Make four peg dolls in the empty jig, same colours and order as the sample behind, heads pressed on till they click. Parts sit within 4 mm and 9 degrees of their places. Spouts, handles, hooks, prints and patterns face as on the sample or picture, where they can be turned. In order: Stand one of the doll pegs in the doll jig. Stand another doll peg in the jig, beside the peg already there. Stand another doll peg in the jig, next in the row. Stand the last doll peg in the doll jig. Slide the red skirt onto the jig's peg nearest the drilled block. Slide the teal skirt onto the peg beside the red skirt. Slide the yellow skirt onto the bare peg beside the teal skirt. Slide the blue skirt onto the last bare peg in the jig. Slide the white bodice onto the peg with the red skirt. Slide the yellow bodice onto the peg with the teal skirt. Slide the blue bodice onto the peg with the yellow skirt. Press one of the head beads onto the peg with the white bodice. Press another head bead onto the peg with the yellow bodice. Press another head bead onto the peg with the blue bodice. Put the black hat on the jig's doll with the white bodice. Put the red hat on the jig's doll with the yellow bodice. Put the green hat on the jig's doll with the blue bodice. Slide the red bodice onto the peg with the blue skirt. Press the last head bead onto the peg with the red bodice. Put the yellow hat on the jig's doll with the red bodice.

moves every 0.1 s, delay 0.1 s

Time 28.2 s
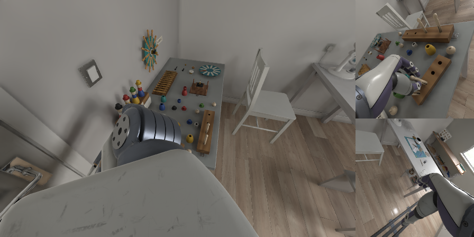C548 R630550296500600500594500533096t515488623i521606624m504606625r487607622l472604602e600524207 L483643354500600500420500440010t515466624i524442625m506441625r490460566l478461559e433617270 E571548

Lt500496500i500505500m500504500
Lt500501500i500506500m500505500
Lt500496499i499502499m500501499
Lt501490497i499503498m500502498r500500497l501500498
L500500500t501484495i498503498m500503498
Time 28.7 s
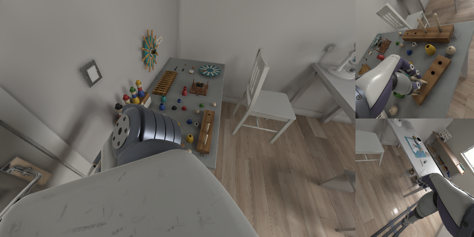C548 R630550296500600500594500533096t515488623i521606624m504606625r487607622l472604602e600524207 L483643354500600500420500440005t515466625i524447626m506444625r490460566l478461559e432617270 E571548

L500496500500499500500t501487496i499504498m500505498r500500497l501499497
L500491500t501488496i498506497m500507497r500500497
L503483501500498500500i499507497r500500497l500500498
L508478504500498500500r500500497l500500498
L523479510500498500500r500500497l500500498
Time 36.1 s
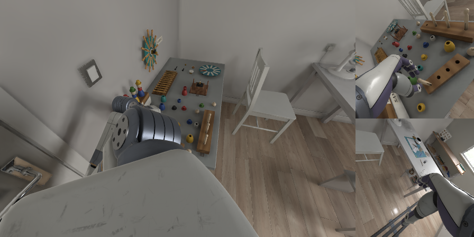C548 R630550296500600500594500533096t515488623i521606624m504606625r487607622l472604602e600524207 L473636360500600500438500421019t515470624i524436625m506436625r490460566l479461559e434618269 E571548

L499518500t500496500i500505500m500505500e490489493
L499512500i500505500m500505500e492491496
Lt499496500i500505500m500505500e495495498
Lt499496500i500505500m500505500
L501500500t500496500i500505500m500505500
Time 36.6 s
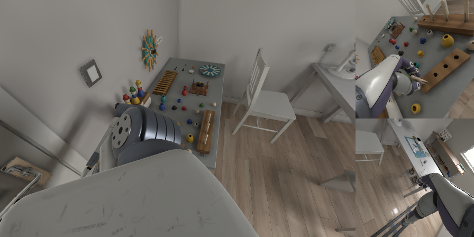C548 R630550296500600500594500533096t515488623i521606624m504606625r487607622l472604602e600524207 L473643360500600500438500421007t515466624i524443626m506443626r490460566l479461559e430614267 E571548

Lt500499500i500505500m500501500
Lt501494498i499502499m500502498r500500499
Lt501488496i498504498m499504497r500500497l500500498
Lt501487495m499505497l501500497
L500499500t501491497m500504498r500500497
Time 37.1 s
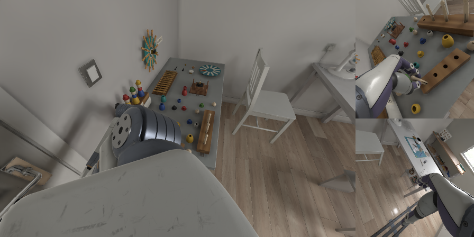C548 R630550296500600500594500533096t515488623i521606624m504606625r487607622l472604602e600524207 L473643360500600500438500421004t515464624i524445626m506445625r490460565l479461559e430615267 E571548

L500496500i499505498r500500497l501499498e495496502
L500491500500499500500r500500497l500500498e491492504
L502484501r500500497l500500498e489491508
L506479503500498500500r500500497l500500498
L519480509500498500500
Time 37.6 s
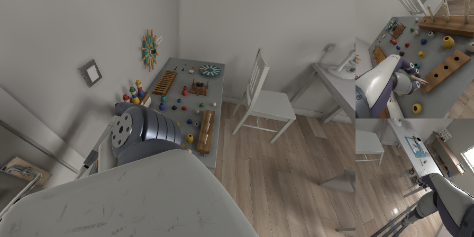C548 R630550296500600500594500533096t515488623i521606624m504606625r487607622l472604602e600524207 L473640360500600500439500421004t515464624i524445626m507445625r490460560l479460555e428612269 E571548

L532485516500498500500r500499498l500499498e498506540
L545490523500498500500e504511553
L551493526500498500500
L554495528500498500500t500492498r500499499l500499498
L555496528500498500500
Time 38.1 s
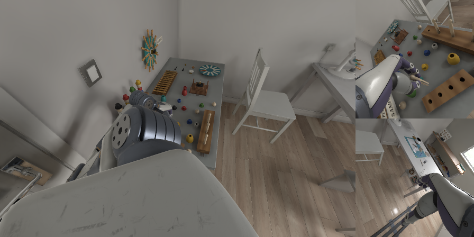C548 R630550296500600500594500533096t515488623i521606624m504606625r487607622l472604602e600523207 L488633367500600500441500419004t515464624i524445626m507445625r490459558l478459552e428616287 E571548

L555497528500498500500
L555498528500498500500i499504498r499499499
L555499527500498500500
L555499527500498500500
L555499527500498500500t501490497i499505498m499505498r500499499
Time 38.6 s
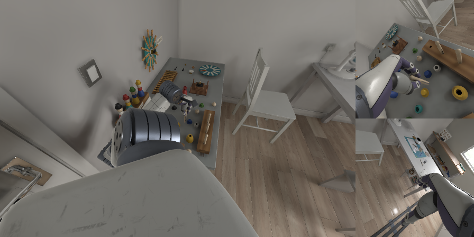C548 R630550296500600500594500533096t515488623i521606624m504606625r487607622l472604602e600523207 L514632381500600499444499417004t515464624i524445625m507445625r490458556l478458551e443621315 E571548

L555499528501498499500t501488496i499506498m499506497
L554500527501498499500
L551501526501498500500
L544502522500498500500
L536503518500498500500
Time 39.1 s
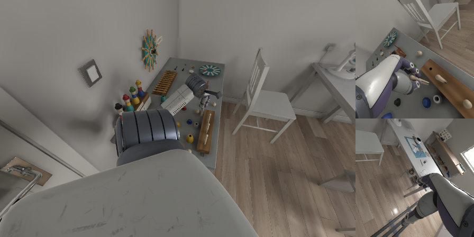C548 R630550296500600500594500533096t515488623i521606624m504606625r487607622l472604602e600523207 L542632395499600500447499415003t515463624i524446625m506445625r490457556l478458550e466619338 E571548

L525505512500498499500
L516505507
L507504503
hold
hold
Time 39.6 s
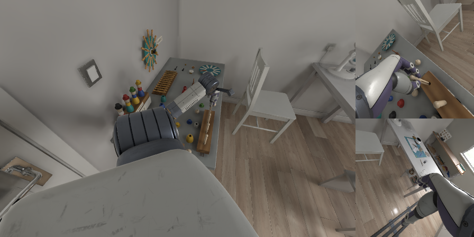C548 R630550296500600500594500533096t515488623i521606624m504606625r487607622l472604602e600523207 L551634399500600499449499414003t515463624i524446625m506445625r490457556l478458550e472618341 E571548

hold
L500501500
L500503500
L500505500
L500505500
L500505500
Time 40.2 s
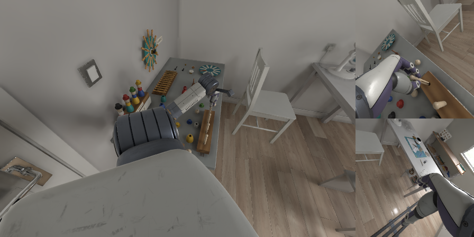C548 R630550296500600500594500533096t515488623i521606624m504606625r487607622l472604602e600524207 L551635399500600500449500414003t515463624i524446625m506445625r490457556l478458550e472619340 E571548

L500506500
L500507500
L500507500
L500506499
L499506499
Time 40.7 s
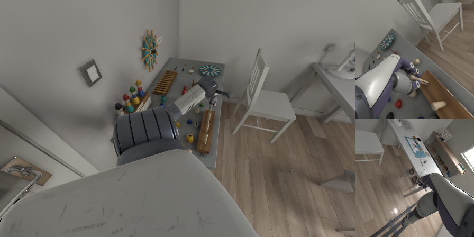C548 R630550296500600500594500533096t515488623i521606624m504606625r487607622l472604602e600524207 L551638399500600500449500414003t515463624i524446625m506445625r490457556l478458550e472619339 E571548

L499507499
L500507499
L500507499
L500506500
L500506500
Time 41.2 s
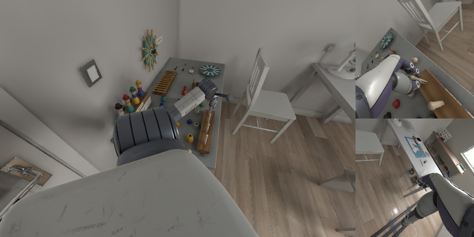C548 R630550296500600500594500533096t515488623i521606624m504606625r487607622l472604602e600523207 L551641399500600500449500414003t515463624i524446625m506445625r490457556l478458550e471621338 E571548

L500505500
hold
hold
L500499500t500490497m500505498
L500497500t500495499i499502499m500502499
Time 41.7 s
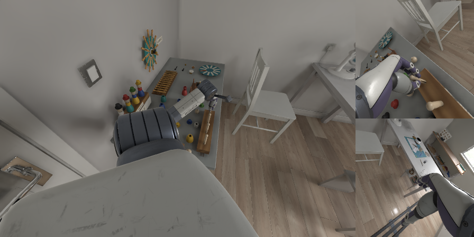C548 R630550296500600500594500533096t515488623i521606624m504606625r487607622l472604602e600524207 L551643399500600500449500414003t515463624i524446625m506445625r490457556l478458550e471621337 E571548

L500493500500499500500t500501500i500499500m500499500
L500488501500497500500t500502500i500497500m500497500
L498481504500494500500t500504500i500496500m500496500
L495478509500492500500t500513500i501486500m500486500r500502502l500501501
L486483523500491500500t500524500i500474500m500476500r500502506l501502505
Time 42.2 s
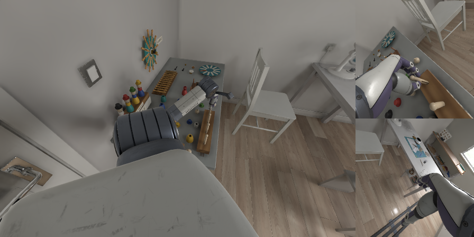C548 R630550296500600500594500533096t515488623i521606624m504606625r487607622l472604602e600524207 L550636400500600500455500411015t515469624i524439625m506438625r490458556l478459551e473620339 E571548

L478494536500491500500t500519500i500479500r500500505l500501504
L472503547500491500500i499488500r500501503l501501506
L471507549500491500500r500500502
L471509550501491500500r500500502l501501504
L471510549501491500500r500500502l500500502
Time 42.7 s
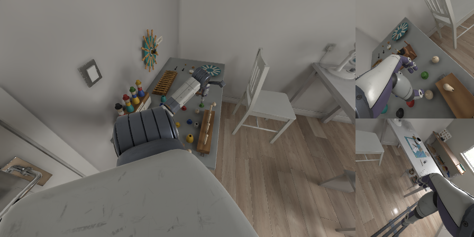C548 R630550296500600500594500533096t515488623i521606624m504606625r487607622l472604602e600524206 L540636418500600499467499406055t515488624i524418626m506418625r490459562l479461558e473616343 E571548

L471511549501491500500r500500502
L470511549500491500500r500500502l500500501
L470513549501491501500r500500502
L471513549501491500500
L473513547501491500500
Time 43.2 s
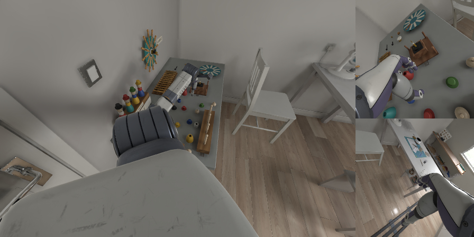C548 R630550296500600500594500533096t515488623i521606624m504606625r487607622l472604602e600524206 L524642443500600500482500402055t515488624i524418626m506418625r490459565l478461560e476609351 E571548

L474513544501491500500
L478512538501491501500
L482512530501491501500
L488510520501492500500
L493508512501495500500
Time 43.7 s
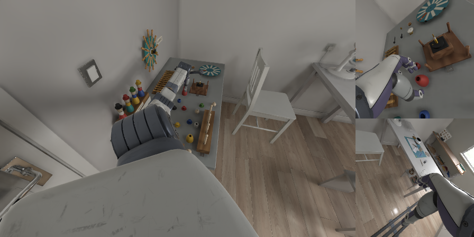C548 R630550296500600500594500533096t515488623i521606624m504606625r487607622l472604602e600523206 L514648460500600500497500400055t515488624i524418626m506418625r490459566l478461560e483600358 E571548

L497505505
hold
hold
L501500500
hold
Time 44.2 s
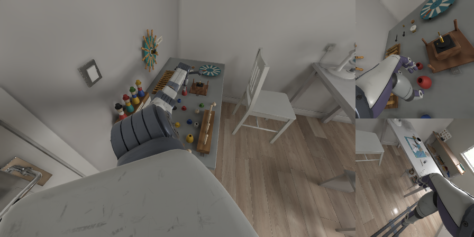C548 R630550296500600500594500533096t515488623i521606624m504606625r487607622l472604602e600523207 L514649461500600500498500400055t515488624i524418626m506418625r490459566l478461560e484599359 E571548

hold
hold
L500511500500499500500t500495500i500505500m500505500
L501522500
L501528499t500495500i500505500m500505500
L501524500t500496500i500505500m500505500
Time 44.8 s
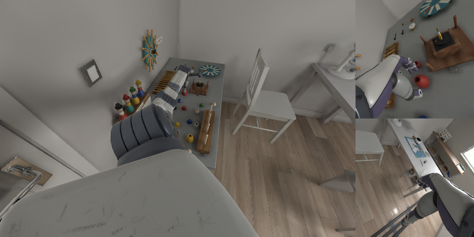C548 R630550296500600500594500533096t515488623i521606624m504606625r487607622l472604602e600524207 L514655461500600500499500400046t515484624i524423626m506423625r490459566l478461560e486600359 E571548

L500517500t500496500i500505500m500505500
L500511500t500496500i500506500m500505500
Lt500496500i500506500m500505500
Lt500499500i500506500m500505500
Lt501494499i499502499m500502499
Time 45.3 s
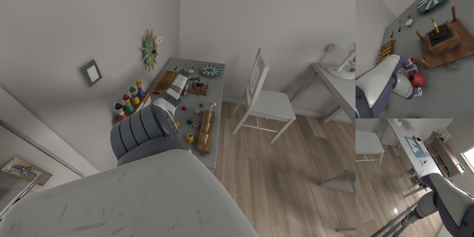C548 R630550296500600500594500533096t515488623i521606624m504606625r487607622l472604602e600524207 L514660461500600501499501400036t515480625i524430626m506429625r490459566l478461560e488600359 E571548

L500502500t501487497i499504498m500503498r500500497l501500497
Lt502480496i499506498m500505498
L500501500500501500500t501483496i499508498m500507498r500500497
L500497500500503500500t501483496i499509498m500508498r500500497l501500497
L500493499500505500500
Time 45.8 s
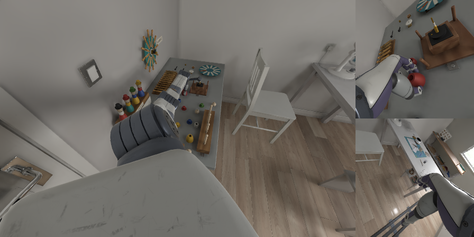C548 R630550296500600500594500533096t515488623i521606624m504606625r487607622l472604602e600524207 L514660461500600500498500400034t515478624i524430625m506429625r490459562l479461557e488600359 E571548

L501488493500509500500r500500497
L503485484500513500500r500499497l500500498
L505483472500515500500
L507482463500516500500
L509481454499516500500r500499498l500499498
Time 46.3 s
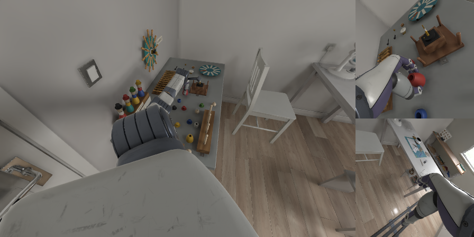C548 R630550296500600500594500533096t515488623i521606624m504606625r487607622l472604602e600524207 L515654454500600501481501402034t515478624i524430625m506429625r490459558l479461553e480604355 E571548

L510481449499516500500
L511481445499515500500e465515475
L511483443499515500500r499499499l500499499
L511483443499515499500
L511484443499516499500
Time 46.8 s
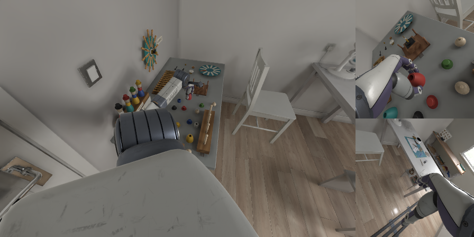C548 R630550296500600500594500533096t515488623i521606624m504606625r487607622l472604602e600524207 L521645427500600501455500411034t515478624i524430625m506429625r490457556l478459551e460614341 E571548

L512483443499516500500
L512483443499516500500
L512484443499516500500
L512485443499516499500
L512484443499516500500
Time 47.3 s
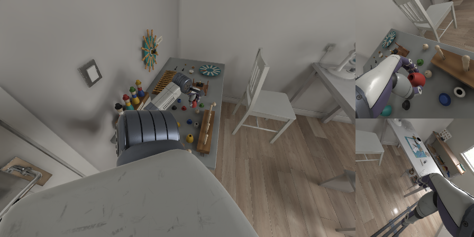C548 R630550296500600500594500533096t515488623i521606624m504606625r487607622l472604602e600524207 L525638402500600501435500424034t515478624i524430625m506429625r490457556l478459551e452616333 E571548

L511484444499515500500
L512484443499515500500
L512485442499516499500
L512486442499516500500
L512487443499516500500
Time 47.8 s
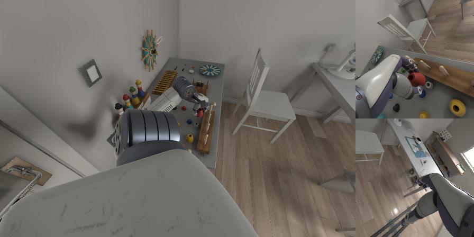C548 R630550296500600500594500533096t515488623i521606624m504606625r487607622l472604602e600523207 L531630376500600501418500443034t515478624i524430625m506429625r490457556l478459551e446617327 E571548

L512489444499516500500
L512492447499516500500
L510497454499515500500
L508502462500515500500
L505507475500512499500
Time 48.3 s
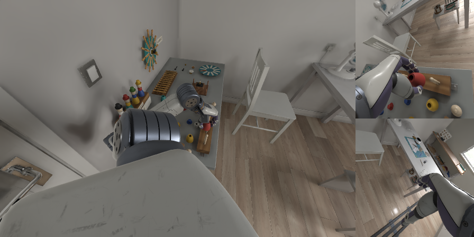C548 R630550296500600500594500533096t515488623i521606624m504606625r487607622l472604602e600523207 L536626351499600500406500465034t515478624i524430625m506429625r490457556l478459551e444617324 E571548

L503508487499509499500
L501506495
L500503499t500484497l500499500
L500501500500500500500
hold
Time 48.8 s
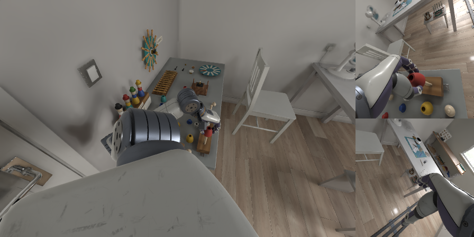C548 R630550296500600500594500533096t515488623i521606624m504606625r487607622l472604602e600523206 L537629346500600500403500475034t515478624i524430625m506429625r490457556l478458551e442617322 E571548

hold
L500503501
L500507501
L500513500
L500516499
L500522499
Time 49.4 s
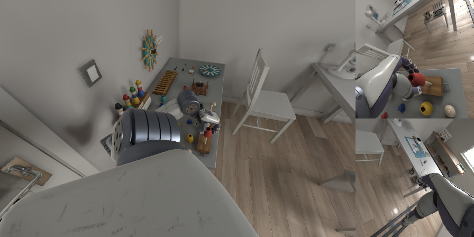C548 R630550296500600500594500533096t515488623i521606624m504606625r487607622l472604602e600523207 L537632346500600500403500475034t514478624i524430625m506429625r490457556l478458551e441617320 E571548

L499527500
L500533500
L500533500
L500530500
L499524500
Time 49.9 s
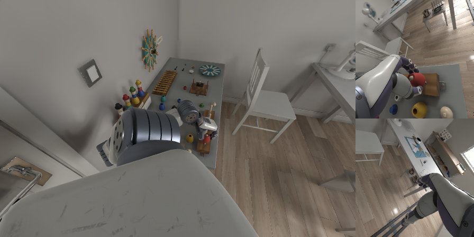C548 R630550296500600500594500533096t515488623i521606624m504606625r487607622l472604602e600523207 L537646346500600500403500475034t514478624i524430625m506429625r490457556l478458551e439619313 E571548

L500516500
L500509500
L500504500
hold
hold
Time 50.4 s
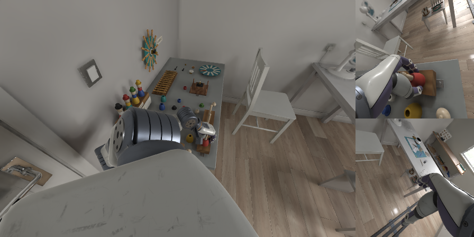C548 R630550296500600500594500533096t515488623i521606624m504606625r487607622l472604602e600523207 L537652346500600500403500475034t514478624i524430625m506429625r490457556l478458551e439620311 E571548

L500499500t501488497i499506499m500506498
L500497500t500496500i500502500m500502500
L501493501500497500500t500501500i500499500m500499500
L501488501500493500500t500503500i500497500m500497500
L500480500500487500500t500504500i500495500m500495500
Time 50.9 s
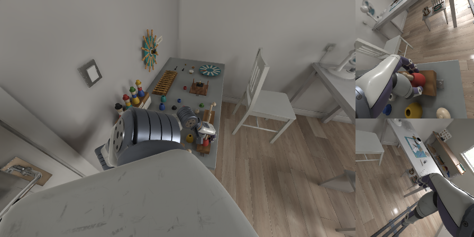C548 R630550296500600500594500533096t515488623i521606624m504606625r487607622l472604602e600524206 L537650346500600500404500473037t514480625i524429625m506428625r490457556l478458551e439620311 E571548

L499471500500482500500t500510500i500490500m500490500r500501502l501502502
L498461502500479500500t501508500m500493500r500502506l500501503
L496455507500478500500t501505500r500501504l501502505
L487463521500478501500m500499500r500501503l500501503
L478477536500478501500r500500502l501502503
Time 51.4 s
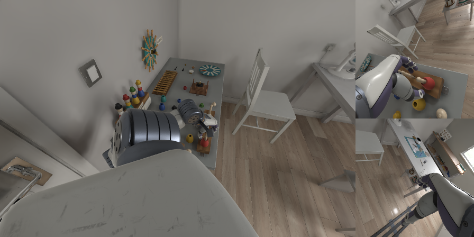C548 R630550296500600500594500533096t515488623i521606624m504606625r487607622l472604602e600523207 L536634348501600500416500445055t515489625i524419625m506419625r490459561l478460555e445624311 E571548

L471491546500479501500t500499500l501501503
L469499548500479500500r500500502
L468503548500479500500r500500502
L469506548501478500500r500500502l500500501
L469508548501478501500r500500502
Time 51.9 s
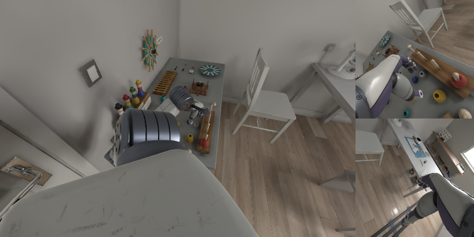C548 R630550296500600500594500533096t515488623i521606624m504606625r487607622l472604602e600524207 L522631369500600499440500420055t515488625i524418625m506418625r490459564l479461558e446624313 E571548

L469509548501478501500l500499501
L469509547500479500500
L470510547501478500500
L470510548501478500500r500501501
L470510548501478501500
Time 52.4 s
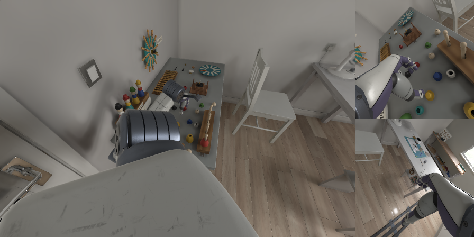C548 R630550296500600500594500533096t515488623i521606624m504606625r487607622l472604602e600524207 L506636393500600500476500403055t515488625i524418625m506418625r490459566l478461560e450625316 E571548

L470510548500479501500
L469511548500478501500
L470510548501478500500
L469510548501478500500
L470510547501479500500
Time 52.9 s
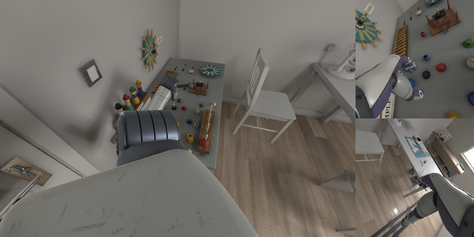C548 R630550296500600500594500533096t515488623i521606624m504606625r487607622l472604602e600523207 L493640414501600500508499400055t515488625i524418625m506418625r490460566l478461560e455624323 E571548

L470511547501479501500
L471512545501478501500
L473512543501478501500e515485529
L477511537501478501500
L482509530501480501500
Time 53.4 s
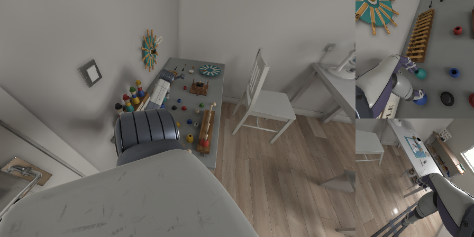C548 R630550296500600500594500533096t515488623i521606624m504606625r487607622l472604602e600524206 L478646436500600500545500411055t515488625i524418625m506418625r490460566l478461560e463618337 E571548

L488508520501483500500
L494507512501488500500
L497505505
hold
hold
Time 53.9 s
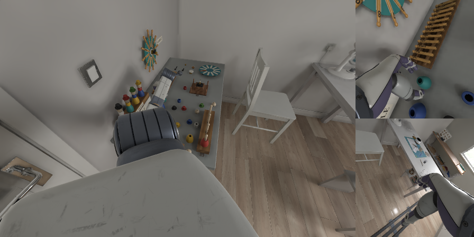C548 R630550296500600500594500533096t515488623i521606624m504606625r487607622l472604602e600524206 L474649442500600500560500420055t515488625i524418625m506418625r490460566l478461560e468616342 E571548

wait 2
L501511500t500495500i500505500m500505500
L502522500
L502528499499499500500i500505500m500505500
L501524500t500496500i500505500m500505500
L500517500t500496500i500505500m500505500
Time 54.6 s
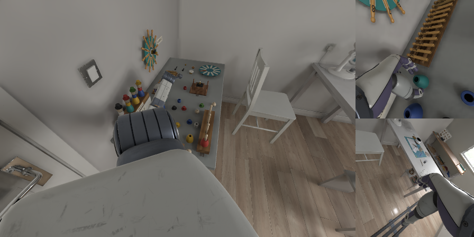C548 R630550296500600500594500533096t515488623i521606624m504606625r487607622l472604602e600524207 L475655442500600500560500420046t515484625i524423625m506423625r490460566l478461560e469617342 E571548

L500512499t500496500i500505500m500505500
Lt500495500i500505500m500505500
Lt500499500i500505500m500502500
L500501500t500496499i499501500
Lt500489498i499503499m500504499r500499498l501500498
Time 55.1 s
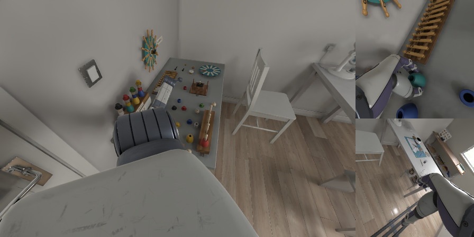C548 R630550296500600500594500533096t515488623i521606624m504606625r487607622l472604602e600524207 L475660442500600500560500420036t515481625i524430626m506429625r490460566l478461560e470617341 E571548

Lt501483496i499505498m500506498r500500497
L500500500500501500500t501483496i499507498m500507497l501500497
L500497500500503500500t501483496r500500497
L501493499500507500500i499508499m500508498r500500497l500500498
L506487493500512500500r500500497l500500498
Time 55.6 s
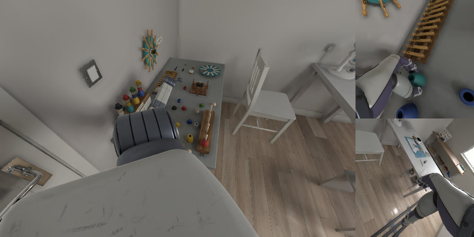C548 R630550296500600500594500533096t515488623i521606624m504606625r487607622l472604602e600524206 L475660442500600500558500419034t515478624i524429625m506429625r490460563l479461556e469617340 E571548

L512483486500517500500r500500497l500500498
L520482476500520500500
L526481469500521500500i499508498m500508497r500499497l500499498e481510478
L533481461500520500500e482510476
L536481457500520500500
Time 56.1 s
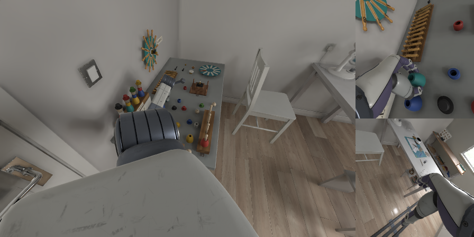C548 R630550296500600500594500533096t515488623i521606624m504606625r487607622l472604602e600524207 L483652432499600500533500406034t515478624i524430625m506429625r490460559l478460553e461621332 E571548

L539481454499520499500r500499498l500499498
L540482454499521499500
L540482454499521500500
L540484454500521500500r500498499
L540483454500520500500
